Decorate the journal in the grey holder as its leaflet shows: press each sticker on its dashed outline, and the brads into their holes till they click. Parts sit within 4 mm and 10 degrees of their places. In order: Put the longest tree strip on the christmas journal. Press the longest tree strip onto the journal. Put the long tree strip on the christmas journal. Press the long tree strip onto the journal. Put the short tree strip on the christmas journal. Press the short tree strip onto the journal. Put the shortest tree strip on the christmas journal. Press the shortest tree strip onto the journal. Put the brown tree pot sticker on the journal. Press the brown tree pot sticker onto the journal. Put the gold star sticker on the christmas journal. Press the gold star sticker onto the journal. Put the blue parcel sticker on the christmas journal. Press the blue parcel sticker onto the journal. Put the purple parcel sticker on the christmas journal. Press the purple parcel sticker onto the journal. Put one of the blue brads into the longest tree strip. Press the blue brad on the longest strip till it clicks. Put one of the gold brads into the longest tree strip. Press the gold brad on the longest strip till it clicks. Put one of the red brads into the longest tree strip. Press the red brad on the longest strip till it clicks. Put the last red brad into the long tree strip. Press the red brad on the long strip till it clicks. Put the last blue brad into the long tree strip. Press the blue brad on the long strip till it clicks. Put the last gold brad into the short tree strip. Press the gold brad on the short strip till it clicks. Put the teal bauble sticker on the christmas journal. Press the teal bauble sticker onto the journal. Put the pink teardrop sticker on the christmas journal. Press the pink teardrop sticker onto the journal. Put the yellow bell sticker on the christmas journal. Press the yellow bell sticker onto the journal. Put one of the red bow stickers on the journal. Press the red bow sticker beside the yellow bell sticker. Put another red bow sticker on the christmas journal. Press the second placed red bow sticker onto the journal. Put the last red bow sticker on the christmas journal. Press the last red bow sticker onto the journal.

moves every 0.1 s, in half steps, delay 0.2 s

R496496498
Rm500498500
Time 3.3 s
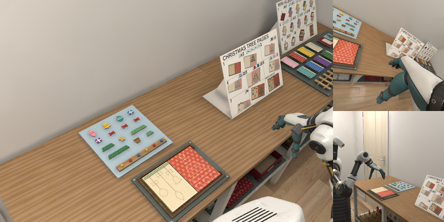C545 R611684408500600500472500596096t515488623i521606624m504606625r487607622l472604602e651700350

Ri498500500m500481499r500489501l500498501
Ri496500500m500456485r500458494l502476507
Ri495500500m502446462r502437467l506446496
Rm502461457r503451448l507440468
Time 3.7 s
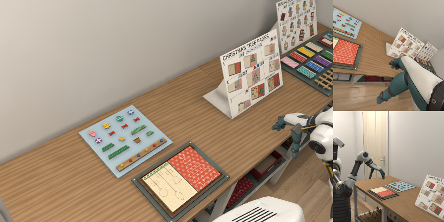C545 R611684408500600500472500596091t515488623i519605624m504582622r487588622l472597606e651700350

Ri498500500m502484471r502479458l505464455
Rl501490466
Rm500499494l500501485
Rm500500495r500500498
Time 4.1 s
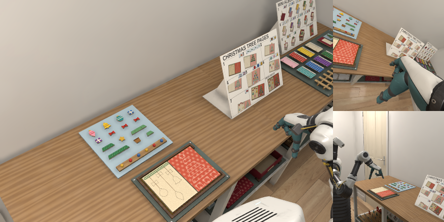C545 R611684408500600500472500596071t515488623i516605624m506544580r490539572l479538569e651700350

R499490497r500500498l500501497
R499478497r500500498e503486495
R497464496r500500498e496474495
R498452495503500499500e491464495
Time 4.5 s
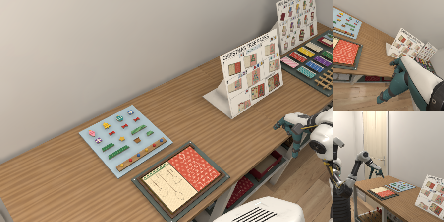C545 R611683408500600500472500596072t515488623i515606624m506544574r490539568l478539560e650700351

R498444495r500501499l501500500e486462501
R500426491504500502500r500501499e493448501
R500420488505500503500e501440494
R501422485506500501500e508438489
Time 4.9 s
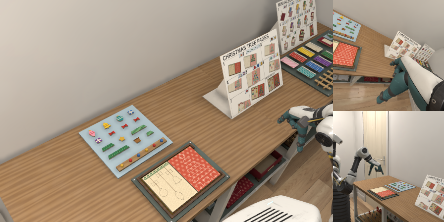C545 R611672407499600502472498596072t515488623i515606624m506544574r490540567l479539560e647691351

R500432487504500500500e508444486
R500428487504500500500e508442489
R500428488504500500500e508440489
R500428488504500500500e508440489
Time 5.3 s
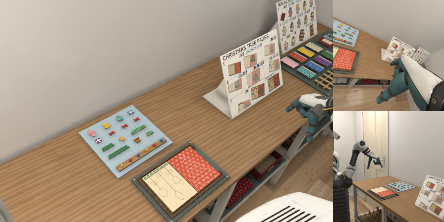C545 R612657404498600505472494596072t515488623i515606624m506544574r490540567l479539560e647679350

R499432490e508442489
R499434490502500501500e509444487
R499434490502500501500e509444487
R499438490503500499500e509446487
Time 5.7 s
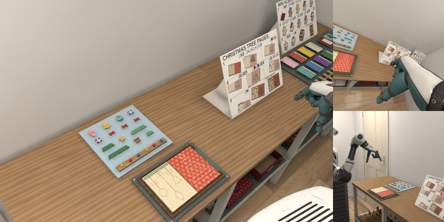C545 R612644402497600508472492596072t515488623i515606624m506544574r490540567l479539560e647668349

R499452493503500499500e515452481
R497472496e517470482
hold
hold
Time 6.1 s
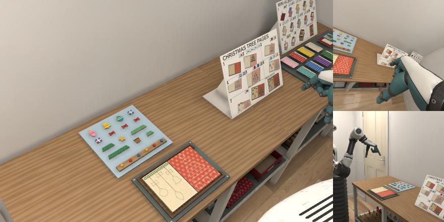C545 R613635401497599510472490596072t515488623i515606624m506544574r490540567l479539560e649659347

hold
hold
hold
hold
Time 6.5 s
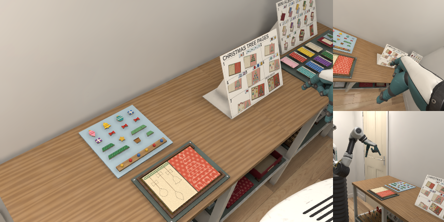C545 R613635401497600509472490596072t515488623i515606624m506544574r490540567l479539560e649659347

B500498505
B500494514
B501489525
B501484536
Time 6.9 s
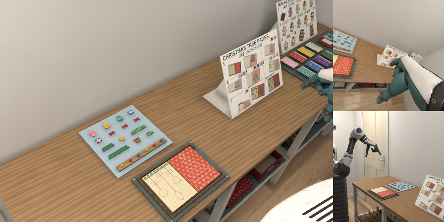C545 R611635403497599510470490595072t515488623i515606624m506544574r490540567l479539560e648659349

B501480546
B502477554
B502473562
B503470568
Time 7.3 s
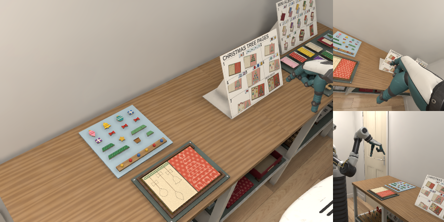C545 R602635413496600509458490590072t515488623i515606624m506544574r490540567l479539560e645659364

B503469572
B503468576
B503467578
B504466579
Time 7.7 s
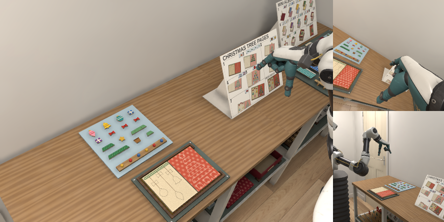C545 R582635426494599508439490579072t515488623i515606624m506544574r490540567l479539560e635659388

B504467576
B503468574
B502470569
B502473564
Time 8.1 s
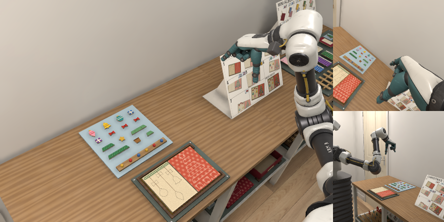C545 R559635435492600506423490563072t515488623i515606624m506544574r490540567l479539560e619659410

B502476555
B502480547
B501484538
B501488528
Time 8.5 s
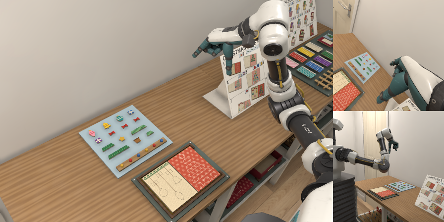C545 R542635438491600505414490550072t515488623i515606624m506544574r490540567l479539560e607659422

B500493517
hold
hold
hold
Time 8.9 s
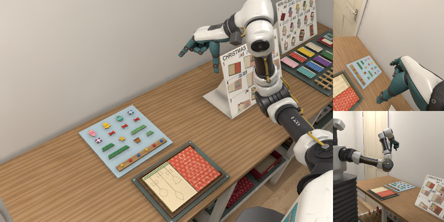C545 R534635438491600504410490543072t515488623i515606624m506544574r490540567l479539560e598659428

hold
hold
E497501
E482504
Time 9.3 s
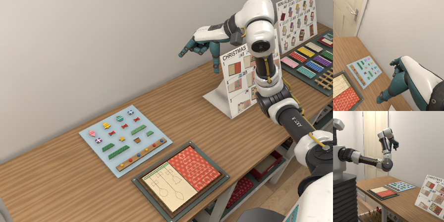C545 R534635438491599504410490543072t515488623i515606624m506544574r490540567l479539560e598659428

E454511
R499494494 E421519
E390527
E369532
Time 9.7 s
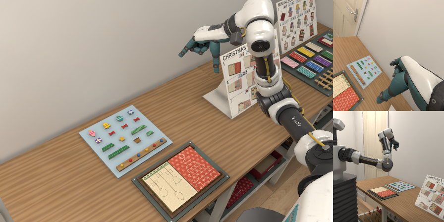C545 R534635438491600504410490543072t515488623i515606624m506544574r490540567l479539560e599659428

E358534
E359534
E373531
E399525
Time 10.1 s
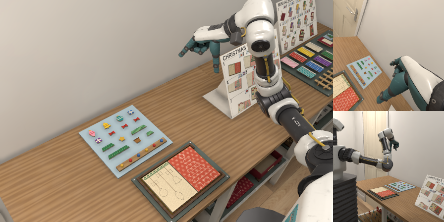C545 R534635438491600504410490543072t515488623i515606624m506544574r490540567l479539560e598659428

E434516
hold
hold
hold
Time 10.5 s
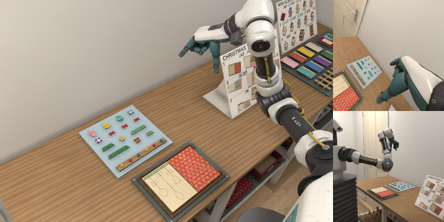C545 R534635438491600504410490543072t515488623i515606624m506544574r490540567l479539560e598659428

hold
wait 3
R497496497
R491498502500502502500
R479504510497504505500
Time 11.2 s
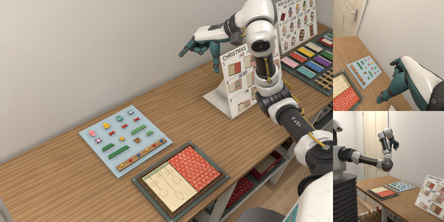C545 R534635438491600504410490543072t515488623i515606624m506544574r490540567l479539560e598659428

R465510519492506510500
R451518526489508514500
R441526534488512516500
R429540542488516516500
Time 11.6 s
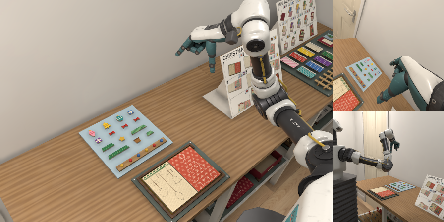C545 R529637441486599501412488546072t515488623i515606624m506544574r490540567l479539560e594663426

R422554546487518513500
R418572548487522512500
R416590545488524510500
R416608539490524506500
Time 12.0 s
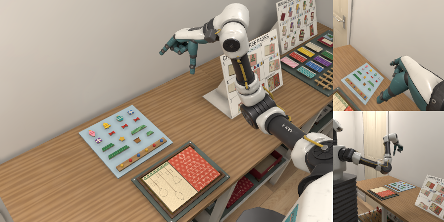C545 R515646450476597493419484557072t515488623i515606624m506544574r490540567l479539560e583672420

R418622529494524501500
R423638516495522493500
R429646499498520489500
R436648484501516486500
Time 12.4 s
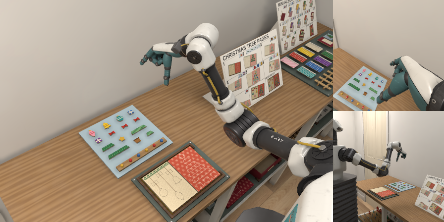C545 R500665457472596490429486569072t515488623i515606624m506544574r490540567l479539560e574681412

R443646469504512482500
R452636459506508481500
R458624448509504479500
R465608443511500480500
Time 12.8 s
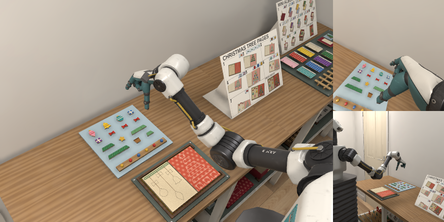C545 R487695455481598492436494576072t515488623i515606624m506544574r490540567l479539560e564691396

R471590445510498484500
R476572450507496485500
R483554457505496489500
R488536469504496493500
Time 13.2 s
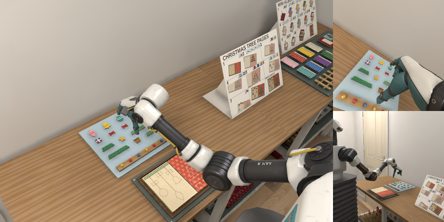C545 R479720444495600498436499576072t515488623i515606624m506544574r490540567l479539560e557698379

R496518481503498497500
R500502492
hold
hold
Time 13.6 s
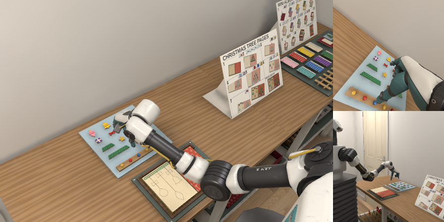C545 R477727439500600500434500575072t515488623i515606624m506544574r490540567l479539560e556698375

hold
hold
R501494496
R501492494
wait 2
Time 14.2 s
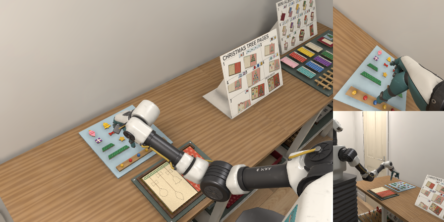C545 R477727439500600500434500575072t515488623i515606624m506544574r490540567l479539560e556699375

R500496498
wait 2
R493496492
R486500489t500505501i500495501
R486520489t500512502i500489502
R492542492t500514501i500486501
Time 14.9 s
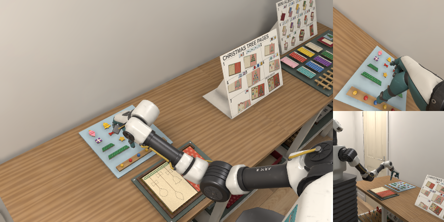C545 R476727438500600500434500575070t515489623i515604624m506544574r490540567l479539560e555698374

R497560495t500511498i500487494
R500562498t500510492i500489489
R502548498t500512484i500489483
R503530497502498500500t501510485i501490488
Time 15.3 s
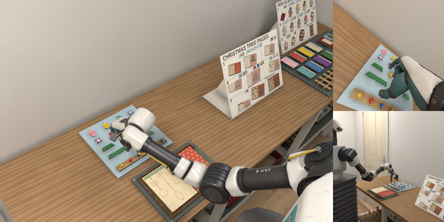C545 R474737437500600500434500575043t515506622i515585619m506544574r490540567l479539560e555699373

R501512496t501511490i501490494
R501504496t501511496i501490499
Rt501506499i501495500
Rt500502499i500496500
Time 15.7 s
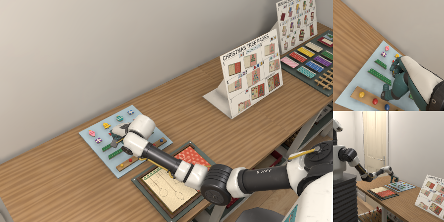C545 R475742437500600500433500574022t517521607i517571608m506544574r490540567l479539560e556700373

R500496498i500498500
hold
Rt500503500i500499500
hold
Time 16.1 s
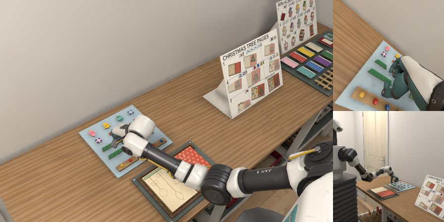C545 R475742437500600500433500574017t517523606i517567608m506544574r490540567l479539560e556700373

Rt501503499i501495498m500500499r500500499l500500499
Rt500501500i500498499m501500500l500499500
Rt501504499i501495498m500500498r500500498l500500499
Rt500501501i499502501m500500501r500501500l500500501
